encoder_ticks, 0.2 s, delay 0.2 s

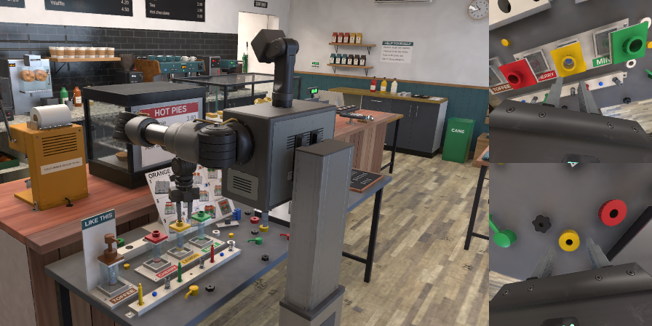R joints 74 52 -124 104 -46 -20 -87, 383 -382 46, 0 0 -100, 70 -71 0, 58. L joints 90 6 -113 103 -68 -5 -19, 443 54 189, 0 0 -100, -42 -91 0, 29. Torso joints 912. Base. Camera -675 1013 856, 62 -73 -29, -75 -66 3
2886,2637,642,3235,1523,1820,1058,58,3072,2114,765,3221,1277,1988,1836,29,912,0,0,2048

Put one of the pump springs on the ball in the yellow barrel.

2886,2637,642,3235,1523,1820,1058,58,2983,2100,725,3340,1275,1846,1961,34,912,0,0,2048
